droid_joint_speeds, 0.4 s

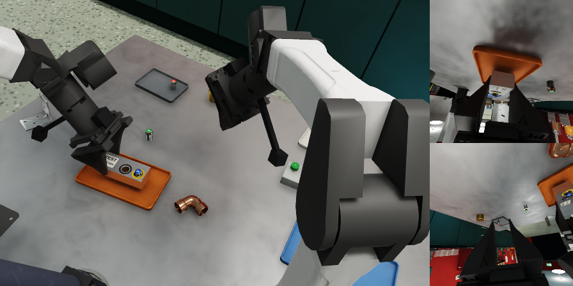R joints 29 3 103 42 73 -28, 381 -89 129, 30 50 -81, -88 47 -4, 30. L joints 32 -13 140 30 60 -49, 248 113 34, 2 -61 -79, 100 3 0, 40. Camera -124 -208 624, 65 19 -73, 38 -92 11

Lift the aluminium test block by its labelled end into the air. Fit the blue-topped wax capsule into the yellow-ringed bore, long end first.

[0.00, 0.00, 0.00, 0.00, 0.00, 0.00, 0.61, 0.00, 0.08, 0.10, -0.17, 0.00, 0.00, 0.61]
